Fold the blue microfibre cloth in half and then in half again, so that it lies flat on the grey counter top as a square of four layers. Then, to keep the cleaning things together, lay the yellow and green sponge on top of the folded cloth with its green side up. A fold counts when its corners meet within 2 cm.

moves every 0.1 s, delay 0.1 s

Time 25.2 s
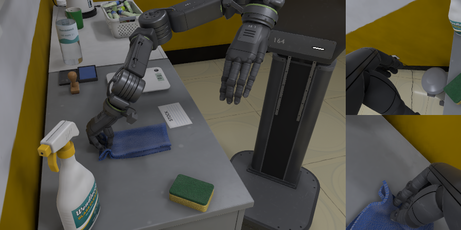C537 R450653417505600502403505476003t511526605i518542605m503542606r489538602l476540592e486595497 L529581384500600500549500587081t513510603i518411604m503410605r489410602l476412586e617533409

hold
Rt502515495m500496498
Ri498492497
R502501500
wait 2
R505490501t502516495m500495498
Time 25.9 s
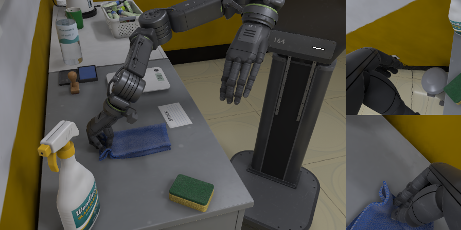C537 R450653417505600502403505476002t511527605i518541605m503543606r489538602l476540592e486595497 L529581384500600500549500587081t513510603i518411604m503410605r489410602l476412586e617533409

R510480502t503517495i499491496
R518470504500500499500e494482507
R525466507500500497500e492473509
R532469508502500493500t502516495e493469506
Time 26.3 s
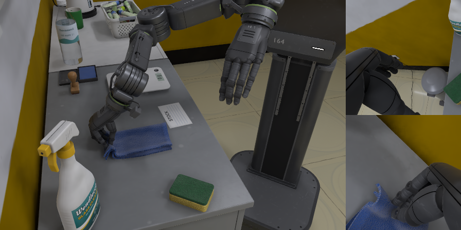C537 R453647418505600501403506476001t512528605i519542605m502543606r489538602l476540592e485593498 L529581384500600500549500587081t513510603i518411604m503410605r489410602l476412586e617533409

R536476510503500487500e495473505
R536485509505500482500e497477500
R534493509505500480500e499484499
R529498507505500480500e500487497
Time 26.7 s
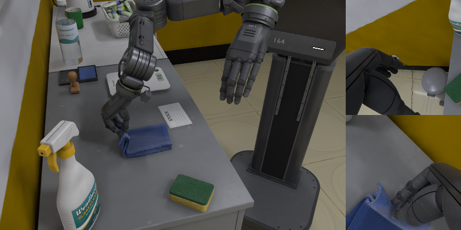C537 R464640421519598505405519476001t512528605i519541605m502543606r489538602l476540592e483584501 L529581384500600500549500587081t513510603i518411604m503410605r489410602l476412586e617533409

R523500506504500483500e500488495
R515501504503500488500
R509500502
hold
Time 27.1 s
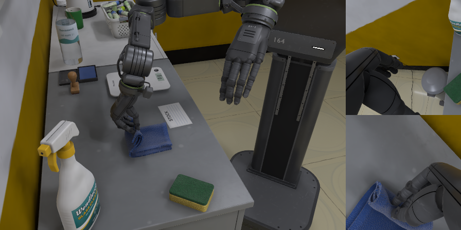C537 R471640423535593509410536477001t512528605i519541605m502543606r489538602l476540592e483580500 L529581384500600500549500587081t513510603i518411604m503410605r489410602l476412586e617533409

hold
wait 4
R500500500
hold
hold
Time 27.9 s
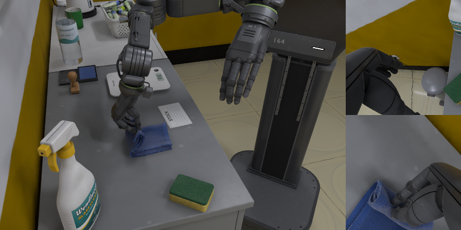C537 R472640423537593509410538477001t512528605i519541605m502543606r489538602l476540592e483580500 L529581384500600500549500587081t513510603i518411604m503410605r489410602l476412586e617533409

hold
hold
R504498501499500506500e500496501
R507497502497500511500e499490503 Le498499500
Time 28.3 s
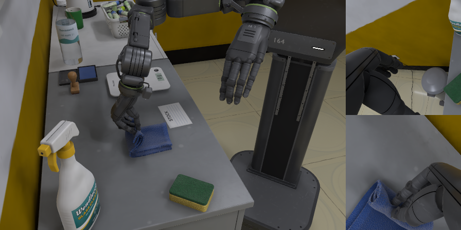C537 R472641422536593509410538477001t512528605i519541605m502543606r489538602l476540592e483580500 L529581384500600500549500587081t513510603i518411604m503410605r489410602l476412586e617533409

R511497503496500517500e498486503
R513498504495500520500e500485502
R513498504495500522500e500485501
R513498504495500522500e501485497
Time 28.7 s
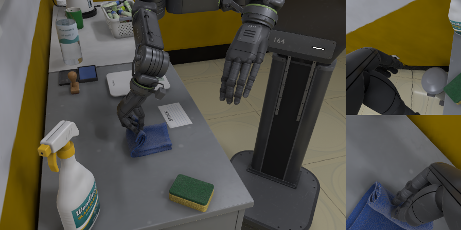C537 R474640423519598505405519476001t512529605i519541605m502543606r489538602l476540592e483576501 L529581384500600500549500587081t513510603i518411604m503410605r489410602l476412586e617533409

R513499504495500522500e502488492
R513500504495500522500e504487486
R513501503495500522500e506481480
R513501503495500522500e511472470
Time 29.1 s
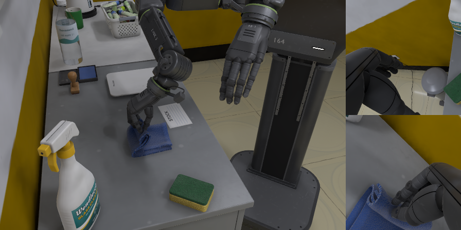C537 R477641424494600499403494476000t512529605i519542605m502543606r489538602l476540592e483571500 L529581384500600500549500587081t513510603i518411604m503410605r489410602l476412586e617533409

R512501502495500519500e514468466
R508500503496500516500e516470467
R504499503497500510500e512480477
Re507488488
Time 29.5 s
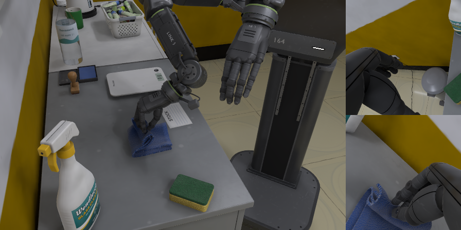C537 R479641425474596494407473477000t511530605i519542605m502543606r489538602l476540592e487562491 L529581384500600500549500587081t513510603i518411604m503410605r489410602l476412586e617533409

hold
hold
hold
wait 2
R504500501501500499500
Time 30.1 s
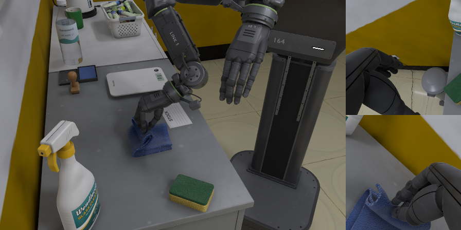C537 R479641425472596493407471477000t511530605i519542605m502543606r489538602l476540592e488559488 L529581384500600500549500587081t513510603i518411604m503410605r489410602l476412586e617533409

R505501501501500497500t502514495i498491496r500501500
R505501501501500497500t502506498i499500500m501503499r499509502l497507502
Rt501490500i500516502m501514500r498522503l498519503
Rt501479500i499527501m500527499r500527501l501527501
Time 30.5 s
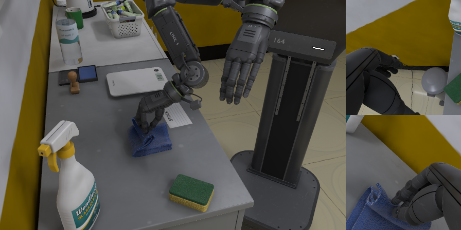C537 R480641425474596494407473477001t512530605i519543606m503545606r488543603l475543593e488559488 L529581384500600500549500587081t513510603i518411604m503410605r489410602l476412586e617533409

Rt501476500i499525500m501523500r500522499l502524499
Rt500484500i498517498m501515499r502511498l502513498
Rm501506499r501508498l501509498
Rr501505499
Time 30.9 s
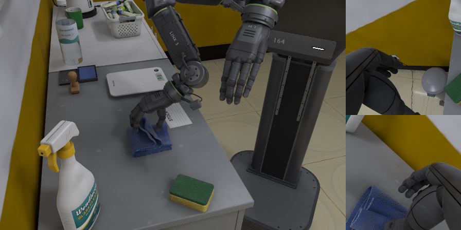C537 R480641425474596494406474477049t513508605i518569606m504570606r489567603l476569593e488559488 L529581384500600500549500587081t513510603i518411604m503410605r489410602l476412586e617533409

Rl501504499
hold
hold
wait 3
R508501502501500495500
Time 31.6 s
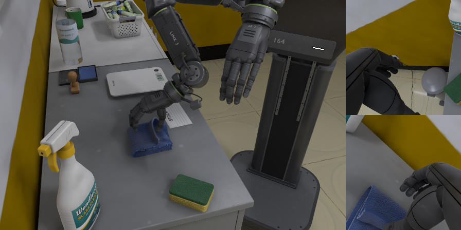C537 R480641425474596494406474477052t512507605i517571605m504572605r489572602l477574592e488559488 L529581384500600500549500587081t513510603i518411604m503410605r489410602l476412586e617533409

R514502503502500490500
R519503504504500485500
R521503505504500482500
R522502505505500481500
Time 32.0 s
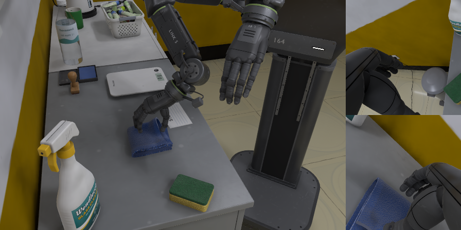C537 R485643426485599497404485476052t512507605i517571605m504572605r489572602l477574592e488559489 L529581384500600500549500587081t513510603i518411604m503410605r489410602l476412586e617533409

R521501504504500482500
R516501503503500487500
hold
hold
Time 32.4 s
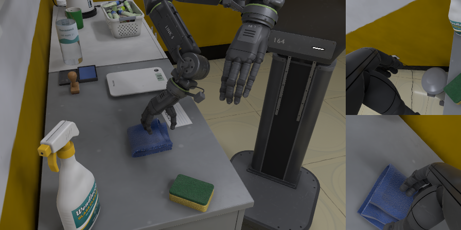C537 R491643427503600501403503476052t512507605i517571605m504572605r489572602l477574592e487559492 L529581384500600500549500587081t513510603i518411604m503410605r489410602l476412586e617533409

hold
hold
R498502493499500505500t500498500i500503500m500503500r500503500l500502500
R494506486498500509500e507503479
R492511483497500511500e509507473
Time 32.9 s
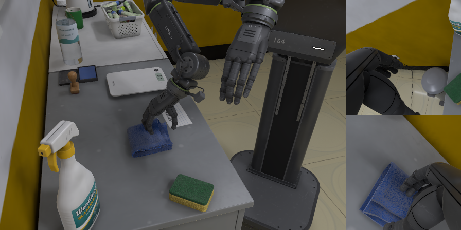C537 R491644427504600501403504476053t512506605i517572605m504572605r489572602l477574592e487560492 L529581384500600500549500587081t513510603i518411604m503410605r489410602l476412586e617533409

R493514485497500510500
R496516491498500507500
R498516496
R500512499
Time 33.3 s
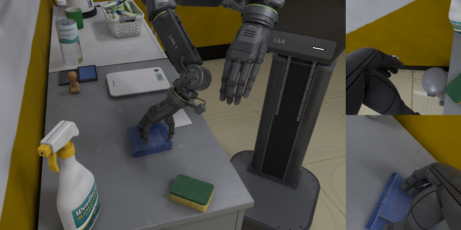C537 R488648422493600499403493476057t512505605i517574605m504574605r489574602l477576591e489562485 L529581384500600500549500587081t513510603i518411604m503410605r489410602l476412586e617533409

hold
hold
Rt500501499i500497500m500497500r500497500l500497500
Rt500503500i500495500m500495500r500495500l500495500
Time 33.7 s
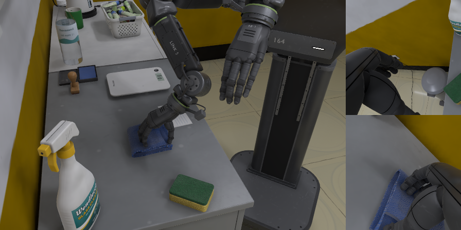C537 R488651422492600498403491476057t512505605i517574605m504574605r489574602l477576591e489564484 L529581384500600500549500587081t513510603i518411604m503410605r489410602l476412586e617533409

Rt500504500i500495500r500495500l500495500
Rt500505500i500495500m500495500r500496500l500497500
Rr500497500
Rt501500500i500499500m499500500r500497500l500498500
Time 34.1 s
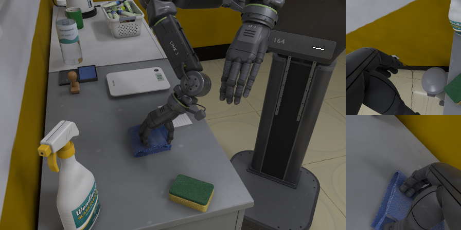C537 R488651422492600498403491476049t512508605i517569605m504570605r489569602l477570592e489564484 L529581384500600500549500587081t513510603i518411604m503410605r489410602l476412586e617533409

Rt500505500i500497500m500498500r500494500l500495500
Rt501510500i500494500m500497500l500495500
Rt501513499i500493500m500496500
Ri500493499m500495499r500496500l500496500
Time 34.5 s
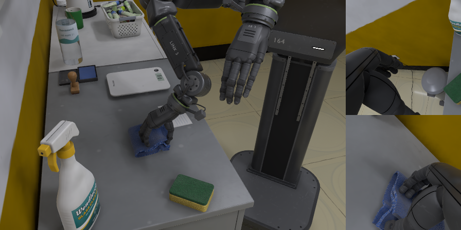C537 R488651422492600498403491476042t513512605i517566605m504567605r489564602l477566592e489564484 L529581384500600500549500587081t513510603i518411604m503410605r489410602l476412586e617533409

Ri500494499m500495499r500494500l500495500
Rt500501500m500495500r500494500l500494500
Rt499499500i500498500r500495500
Rl500497500
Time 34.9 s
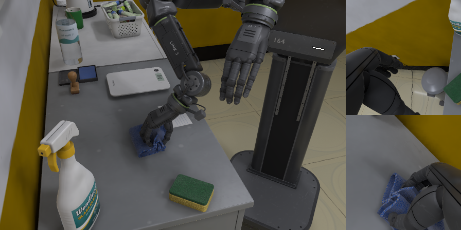C537 R488651422492600498403491476027t513521604i517560605m504562604r489558602l477560592e489564484 L529581384500600500549500587081t513510603i518411604m503410605r489410602l476412586e617533409

Rr500497500l500497500
Rt500499500
Rl500499500
Rt500496501i500503501m500502501r500504500l500504501
Rt500491501i500508501m500508501r500511501l500511501
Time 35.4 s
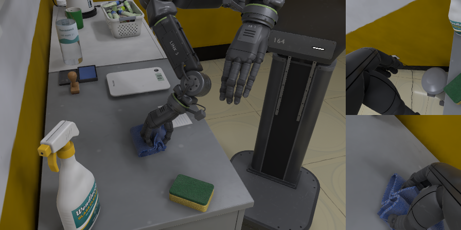C537 R488651422492600498403491476028t513519604i517559605m504560605r489555602l477556592e489564484 L529581384500600500549500587081t513510603i518411604m503410605r489410602l476412586e617533409

Rt500489500i500512500m500511500r500513500l500514500
Rt500490500i500511500m500510500r500511500l501513499
Rt500492499i501509499m500508499r500509499
Rt500494500
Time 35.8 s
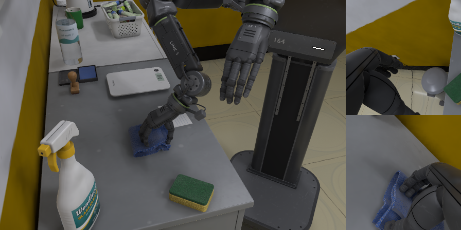C537 R488651422492600498403491476050t513508604i517571605m503571606r489568602l477572592e489564484 L529581384500600500549500587081t513510603i518411604m503410605r489410602l476412586e617533409

Ri501504500m500503499l500502500
R502499500i500502500
R502494500
R502489501t500504500i500497500m500499500r500496500l500495500
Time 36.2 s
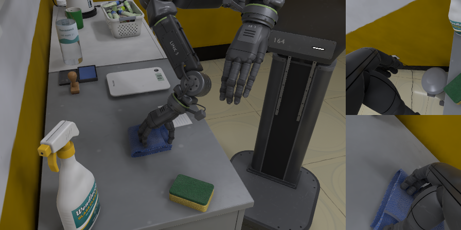C537 R488651422492600498403491476059t513504604i518575605m504575605r489573602l477575592e489564484 L529581384500600500549500587081t513510603i518411604m503410605r489410602l476412586e617533409

R503484505501500497500t500510500i500494500m500497500
R504481509502500493500t501515499i500492500m500496500
R506480512503500490500t500499500i500499500m500498501r500503500l500504500e495487519
R506481513502500489500t500495500e495488520
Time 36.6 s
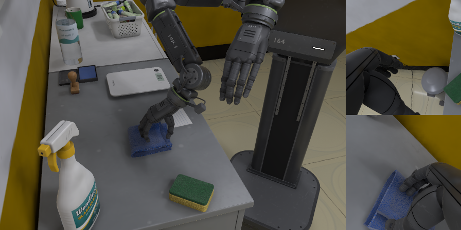C537 R489646423496600499403496476044t513514604i518569605m504572605r489569602l477570592e489562486 L529581384500600500549500587081t513510603i518411604m503410605r489410602l476412586e617533409

R505487510502500492500
R504493506501500495500
hold
hold
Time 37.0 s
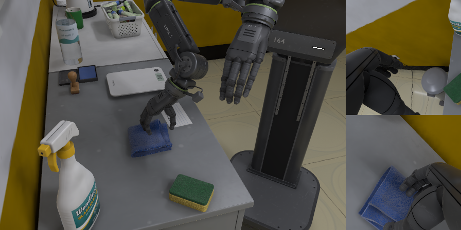C537 R490643426504600501403504476052t513507604i518572605m504572606r489573602l477574592e487558492 L529581384500600500549500587081t513510603i518411604m503410605r489410602l476412586e617533409

hold
hold
R503492496500496500500t500495500i500505500m500505500r500505500l500504499 L514499499
R506484490500491499500t500489500i500511500m500510500r500510500l500507497 L526499497
R510477480500485500500t500485500i500515500m500515500r500515500l500511495 L538499495
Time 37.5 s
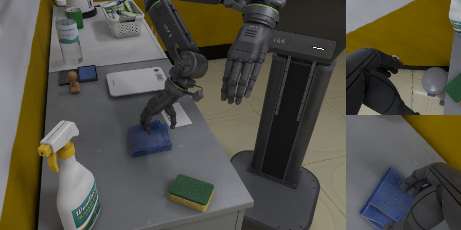C537 R490642426505600501404505474057t513505604i518574605m504574606r489575602l477576592e487558492 L530581384500600500549500587081t513510603i518411604m503410605r489410602l476412586e618533409

R515474471500481500500 L545499494
R518477461499479502500l499508496 L548499493
R519482455499478503500 L549500493e544495491
R520488452498477503500e510505473 L549500493
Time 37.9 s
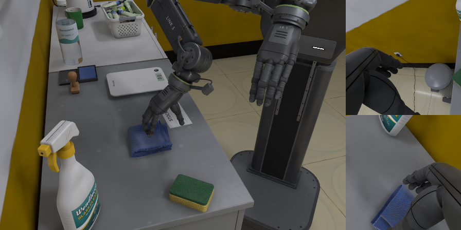C537 R495634416504600502411505455081t513492604i518588605m503587606r489588602l477584588e489555490 L544581381500600500549500587081t513510603i518411604m503410605r489410602l476412586e630531405

R521492451498477503500 L548500493
R520496452498477503500 L544499494
R520499453498476502500 L538499495
R520502454498476501500 L526500497
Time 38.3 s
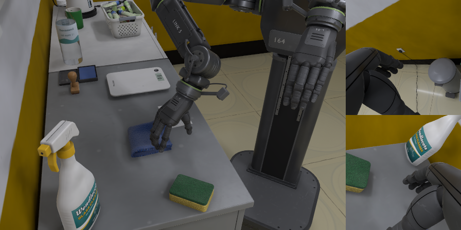C537 R501632400500600502425501434081t513491604i518587605m503588606r489588602l477584588e492556481 L559581379500600500549500587081t513510603i518411604m503410605r489410602l476412586e645529403

R519504455498476500500
R518506456499477500500
R517506458499478500500e517512473
R515506465499481500500e516511476
